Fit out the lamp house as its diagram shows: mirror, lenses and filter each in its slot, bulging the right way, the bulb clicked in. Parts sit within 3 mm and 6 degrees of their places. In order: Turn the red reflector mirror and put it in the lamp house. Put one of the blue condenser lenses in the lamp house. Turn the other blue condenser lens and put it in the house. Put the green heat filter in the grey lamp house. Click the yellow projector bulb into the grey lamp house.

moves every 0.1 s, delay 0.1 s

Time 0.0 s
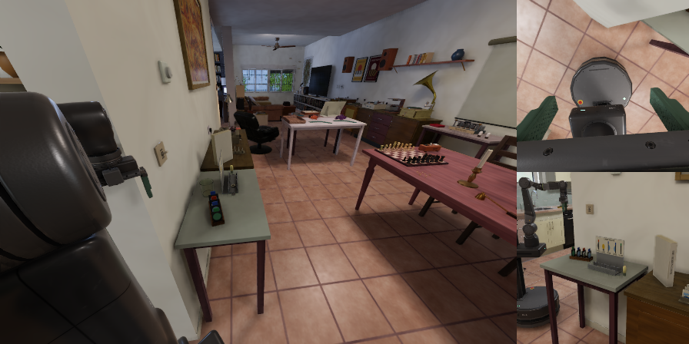C529 R408578346500600500572500569110e462514271

hold
B500499501
B499497503
B497493505
R501500500 B495489507
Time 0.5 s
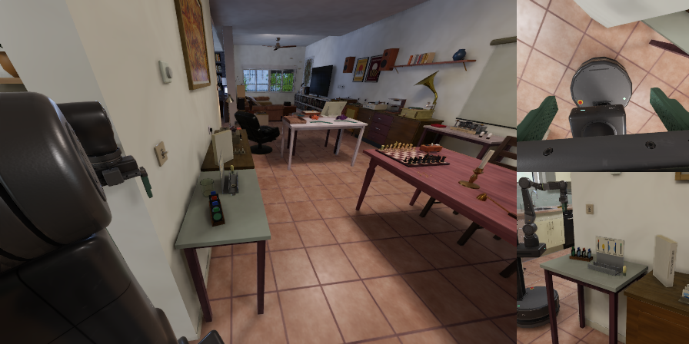C529 R408578346500600500572500569110e462514271

B494485510
B493482513
B492479516
B491476518
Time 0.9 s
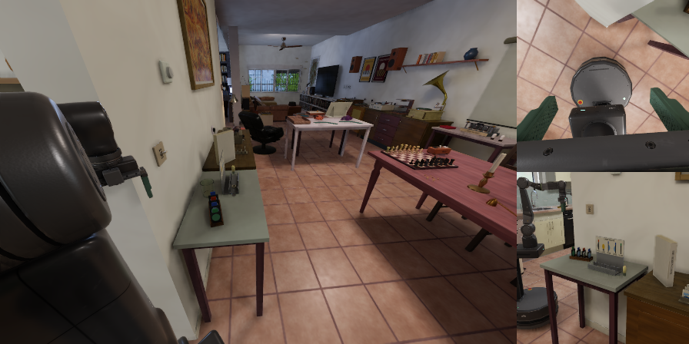C529 R408578346500600500572500569110e461514271

B490473520
B488469523
B487466526
B486462528
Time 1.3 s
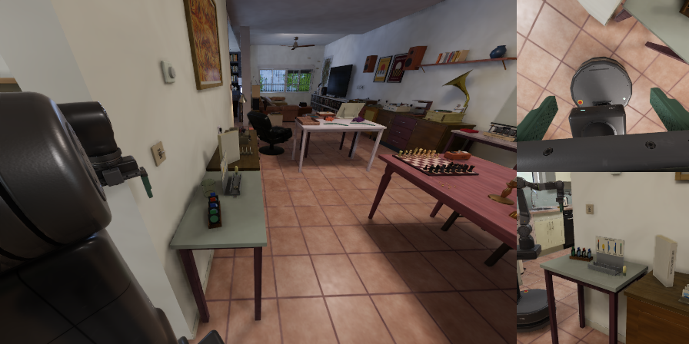C529 R408578347500600500572500569110e460514271

B485459529
B484457531
B484454534
B483451536
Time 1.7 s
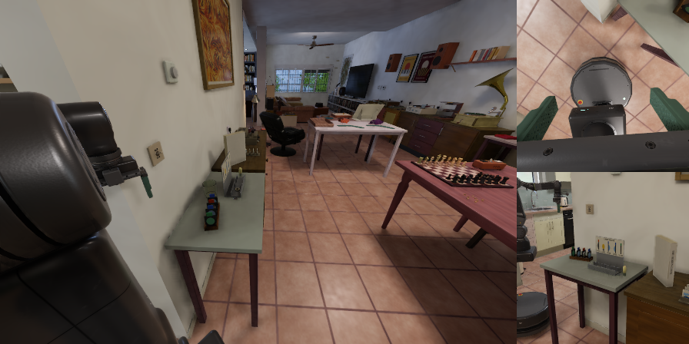C529 R408578346500600500572500569110e459514271

B481449538
B480446539
B480444541
B480441543
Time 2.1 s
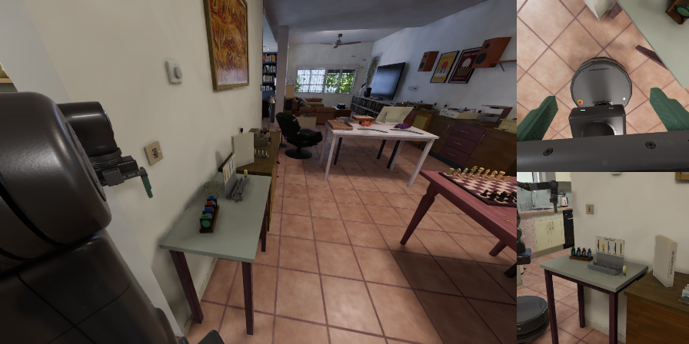C529 R408578347500600500572500569110e459514271

B479439545
B478438546
B477436547
B477434548
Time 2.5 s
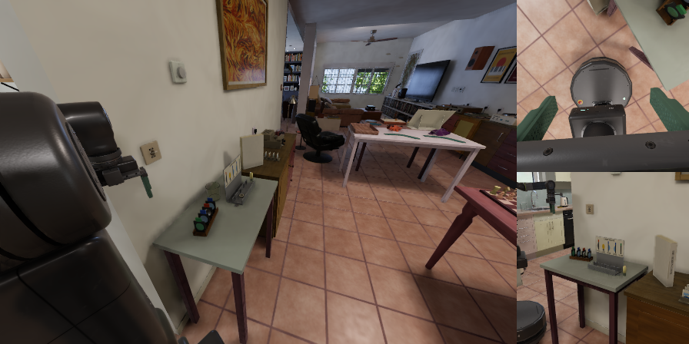C529 R408578347500600500572500569110e462514272

B476433549
B476432550
B476430551
B476429551
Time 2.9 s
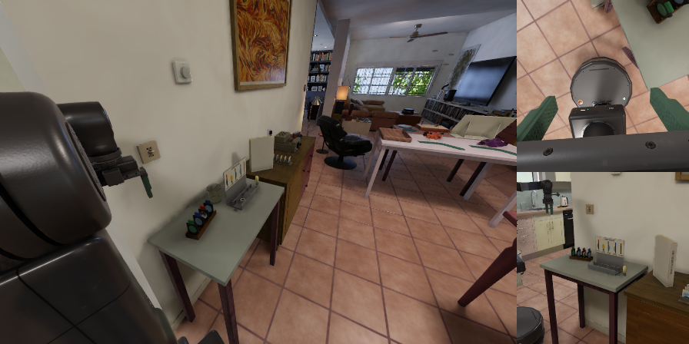C529 R408578347500600500572500569110e462514272

B475429552
B475428553
B475428553
B475428553
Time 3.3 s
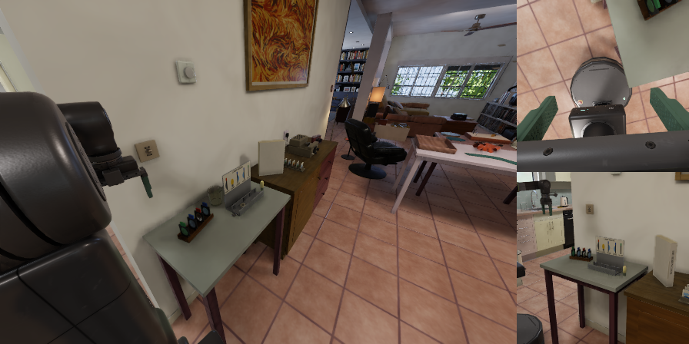C529 R408578347500600500572500569110e458514270

B475428553
B475427553
B475427552
B475428552
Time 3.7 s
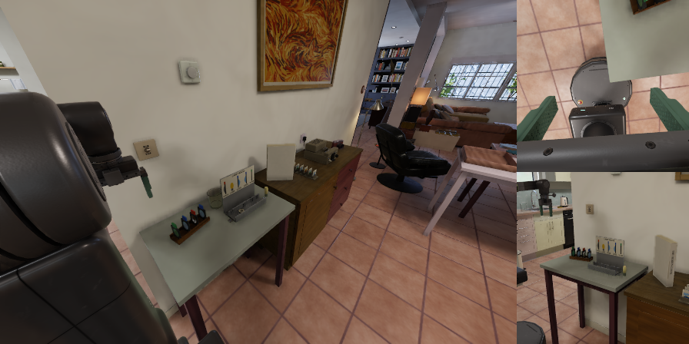C529 R408578346500600500572500569110e462514272

B475430552
B476430551
B476431550
B477432549
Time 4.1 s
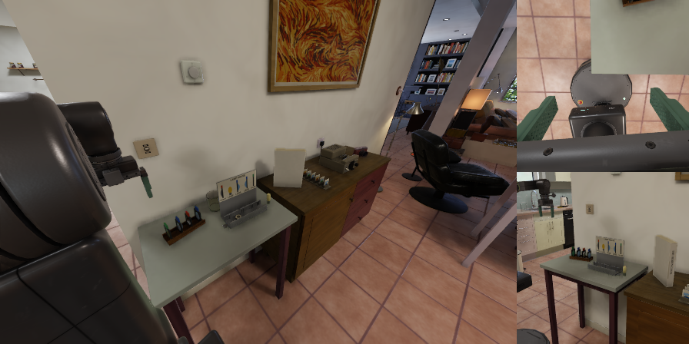C529 R408578347500600500572500569110e458514270

B477434549
B477435548
B477437546
B478439545
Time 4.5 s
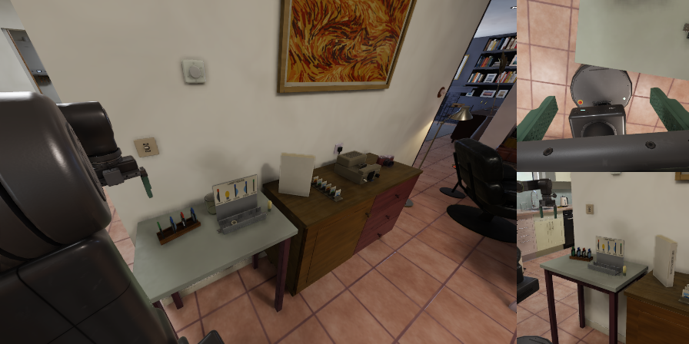C529 R408578346500600500572500569110e458514270

B479441543
B480443542
B481445540
B481447539
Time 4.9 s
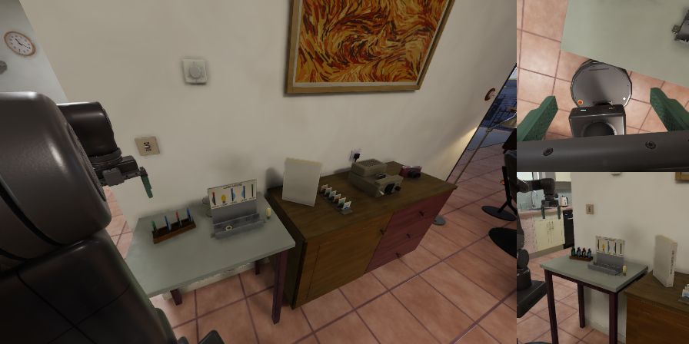C529 R408578346500600500572500569110e461514271

B482450537
B483453535
B484456532
B484458530
